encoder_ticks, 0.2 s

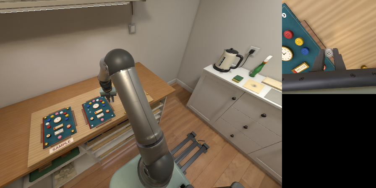R joints 2 37 4 98 -3 46 32, 579 3 70, -1 0 -100, -48 -88 0, 19. Torso joints 486. Base. Camera 0 105 699, 58 -39 -72, -56 -83 0
2075,2466,2089,3162,2014,2570,2407,19,486,0,0,2048

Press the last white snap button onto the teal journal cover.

2000,2495,2080,3106,2022,2596,2501,0,486,0,0,2048
